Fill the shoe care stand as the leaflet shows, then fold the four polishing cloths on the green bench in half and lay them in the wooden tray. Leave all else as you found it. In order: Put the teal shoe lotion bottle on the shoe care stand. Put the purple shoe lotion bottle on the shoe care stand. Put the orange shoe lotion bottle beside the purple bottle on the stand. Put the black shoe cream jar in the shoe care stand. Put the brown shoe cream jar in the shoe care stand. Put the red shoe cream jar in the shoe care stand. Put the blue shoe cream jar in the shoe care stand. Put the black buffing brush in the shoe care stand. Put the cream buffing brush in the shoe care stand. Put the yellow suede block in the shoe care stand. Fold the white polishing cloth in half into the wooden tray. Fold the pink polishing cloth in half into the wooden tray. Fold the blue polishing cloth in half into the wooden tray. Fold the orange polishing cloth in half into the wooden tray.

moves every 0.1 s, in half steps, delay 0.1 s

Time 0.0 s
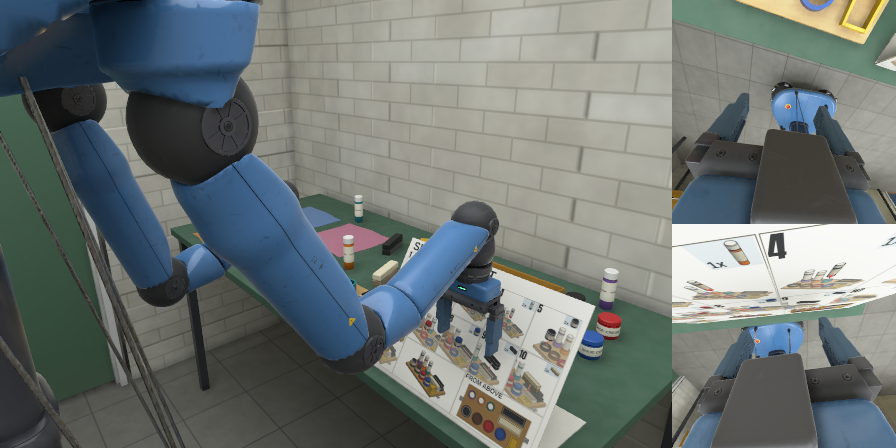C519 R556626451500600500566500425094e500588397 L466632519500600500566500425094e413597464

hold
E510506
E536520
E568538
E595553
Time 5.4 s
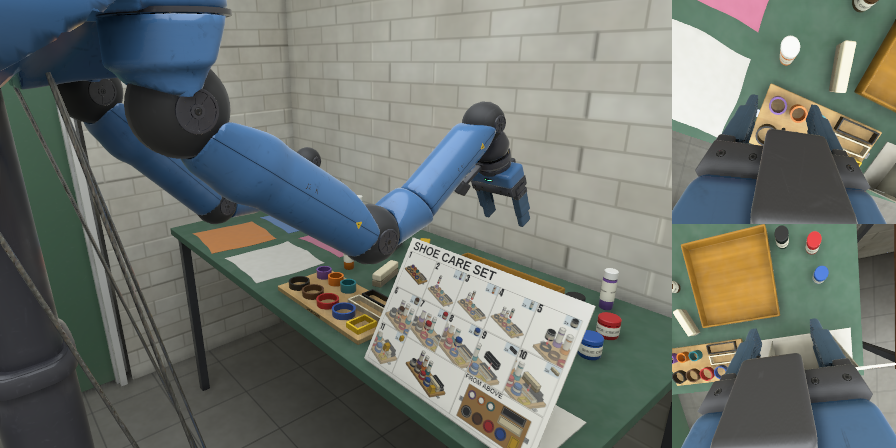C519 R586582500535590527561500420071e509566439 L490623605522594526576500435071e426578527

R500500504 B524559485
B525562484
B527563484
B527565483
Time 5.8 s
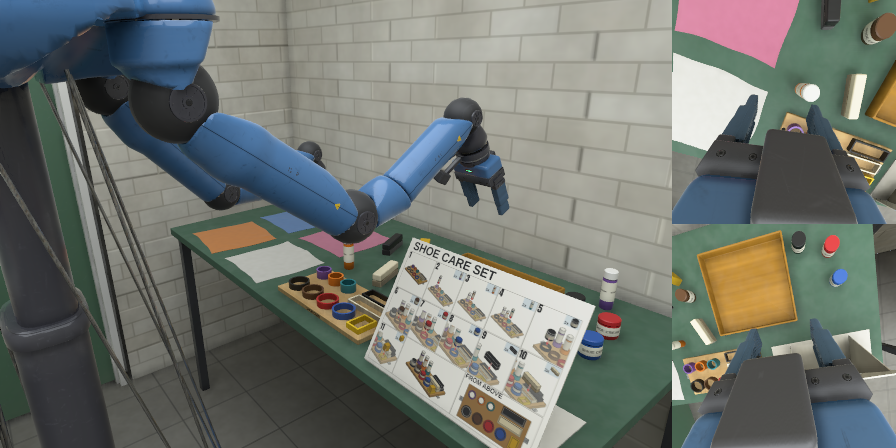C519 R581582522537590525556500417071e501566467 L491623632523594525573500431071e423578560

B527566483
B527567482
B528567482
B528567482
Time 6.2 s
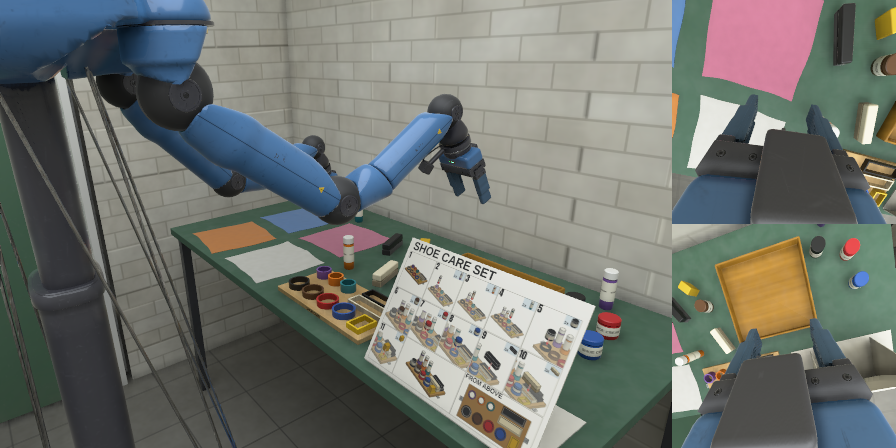C519 R578582540538590523552500415071e497566487 L494623655525594524569500428071e422578582

B527566483
B527565483
B526564484
B525562484
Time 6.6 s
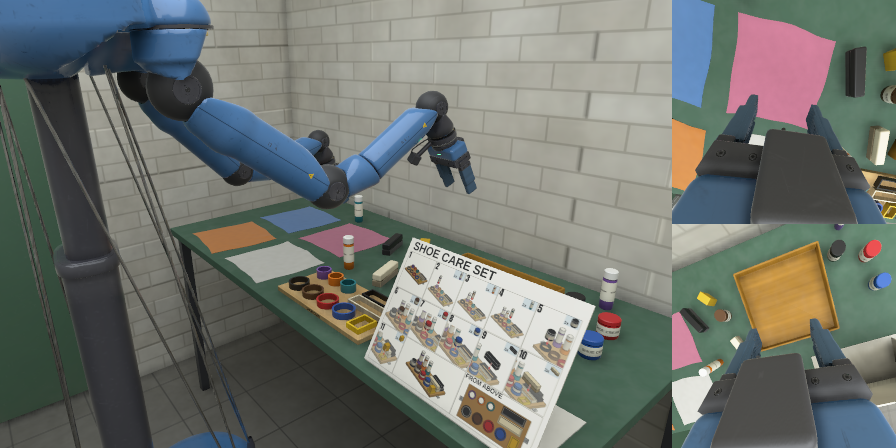C519 R576582562539590521548500412071e492566512 L498623681526594522565500424071e423578612

B524559484
B524556485
B522553487
B520550487
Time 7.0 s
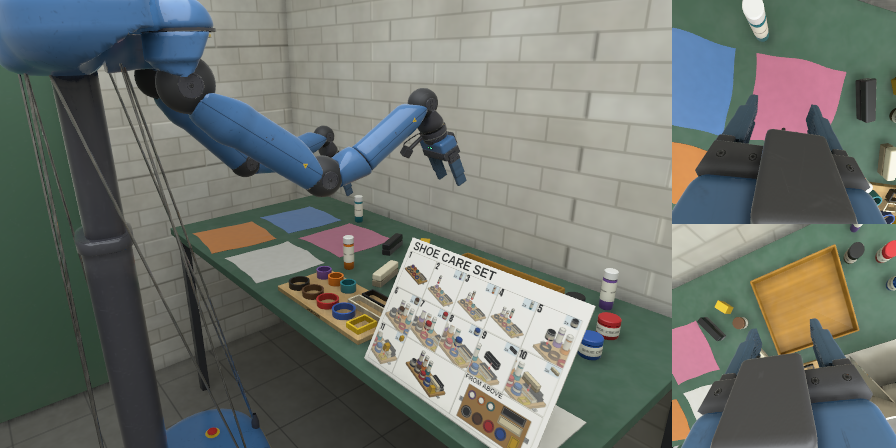C519 R575582581540590519544500410071e489566536 L503623703527594521562500421071e424578638

B518546488
B517541489
B515537490
B513532492
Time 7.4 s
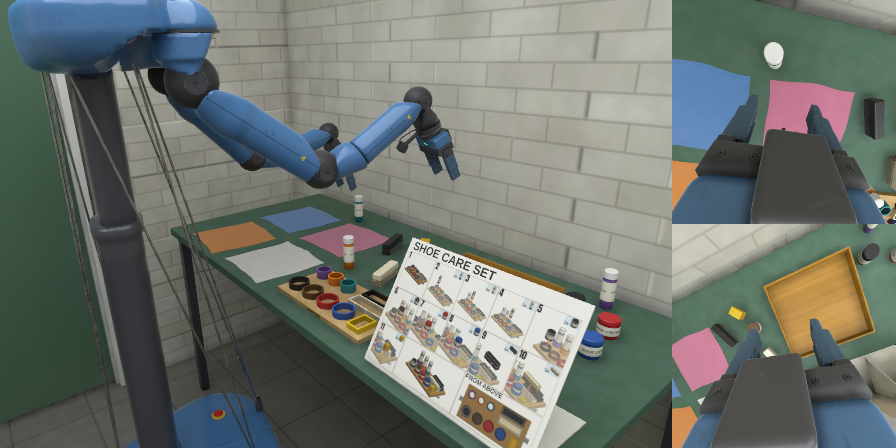C519 R575582596541590517540500408071e486566557 L507623721528594520559500419071e427578663

B511527493
B509522494
B506517496
B504511498
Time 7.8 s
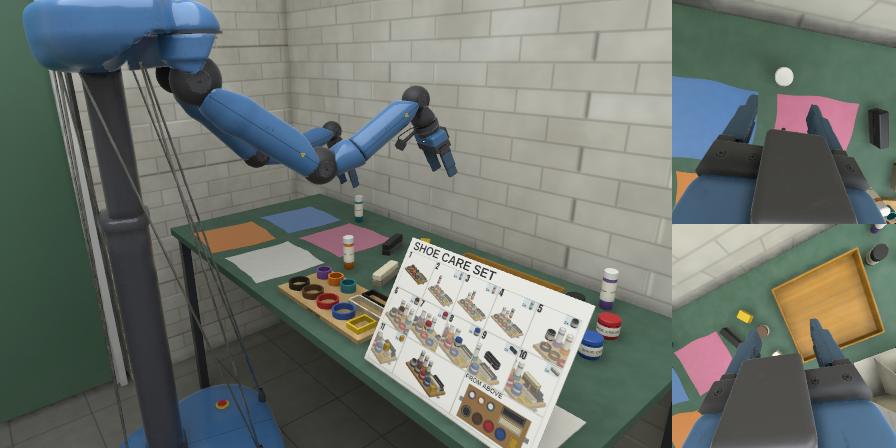C519 R576582604541590517538500408071e486566566 L510624730528594519557500418071e428578673

B502505498
hold
hold
hold
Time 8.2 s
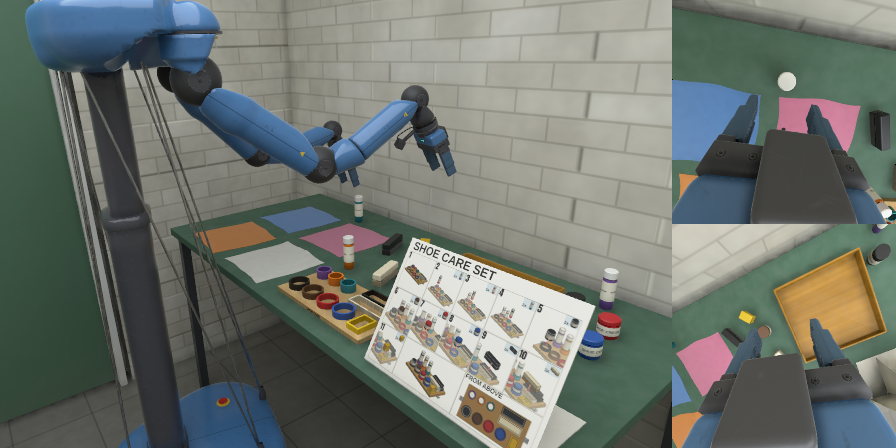C519 R575582604541590517538500408071e486566567 L510623730528594519557500418071e428578674

hold
hold
hold
hold
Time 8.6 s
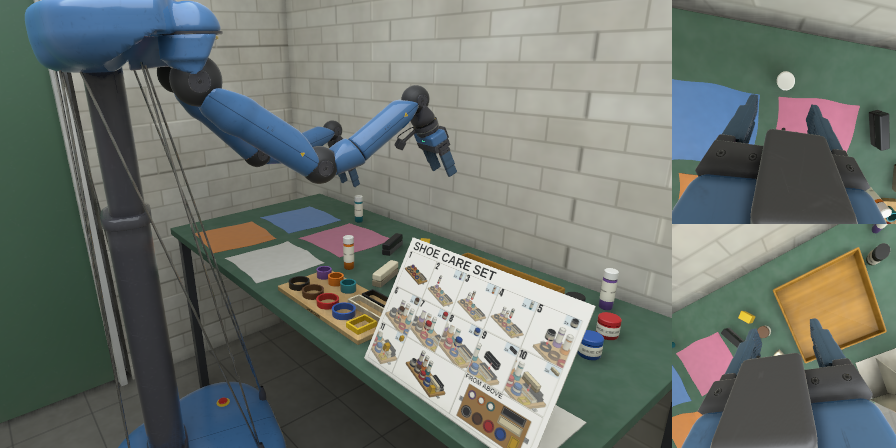C519 R575582604541590517538500408071e486566567 L510623731528594519557500418071e428578674

hold
L501500499500500500496
L504508502
L510520507500500500487
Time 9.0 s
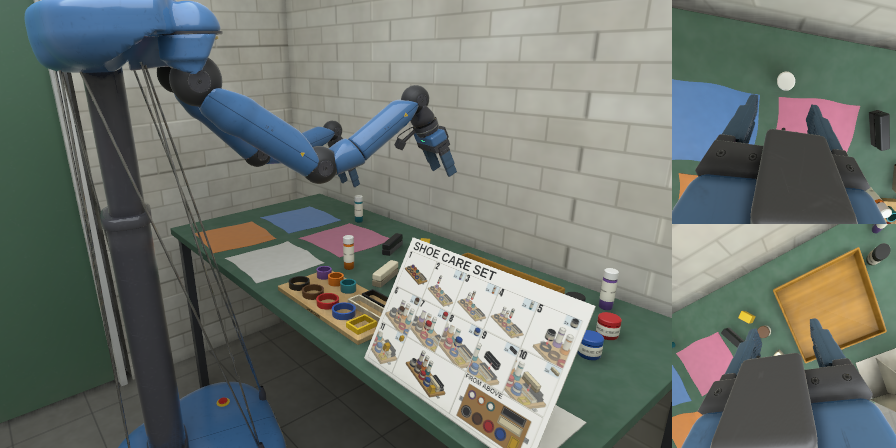C519 R575582604541590517538500408071e486566567 L511624731528594519557500418071e429578674

L517536512
L522546515500502500490
L522546515
L519542512
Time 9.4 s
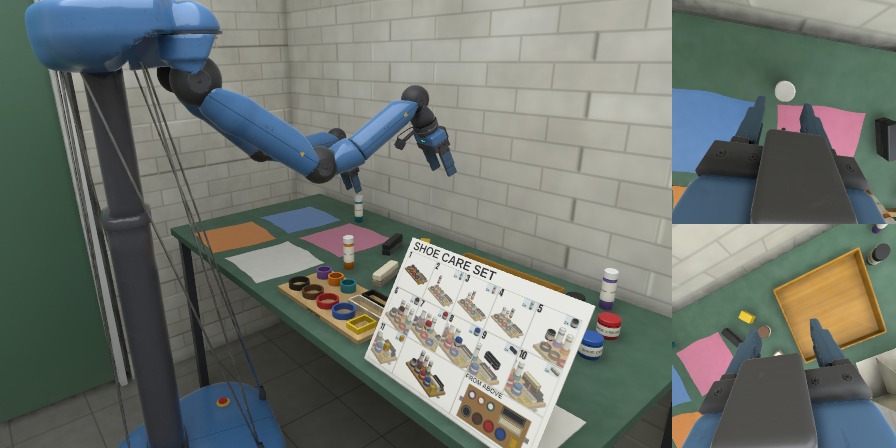C519 R575582604541590517538500408071e486566567 L515633734528594519556500417051e433573677

L514536509
L513532507
L511530509
L510530507
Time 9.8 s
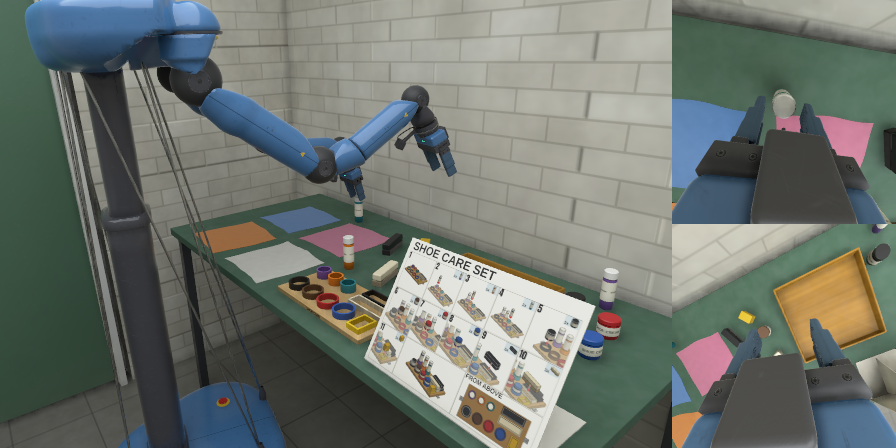C519 R575582604541590517538500408071e486566567 L518641736528594519556500417051e438566681

L508528506
L506520503
L501508501
hold
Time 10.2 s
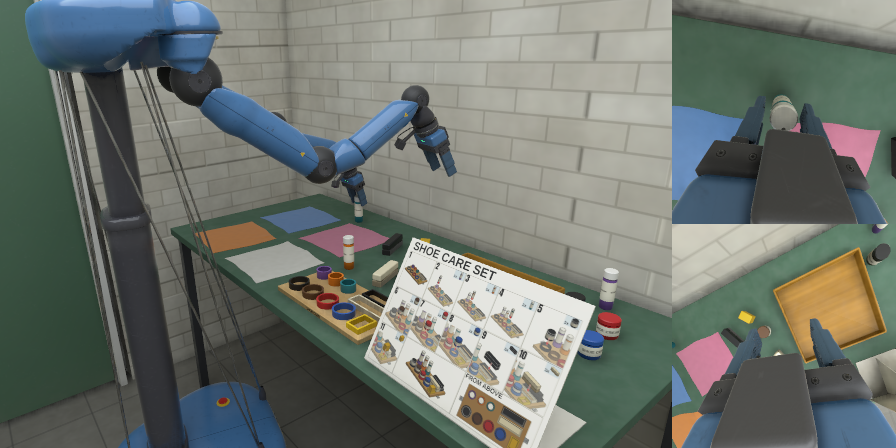C519 R576582604541590517538500408071e486566567 L519646736528594519556500417051e443556684

hold
hold
hold
L500500500500500500492
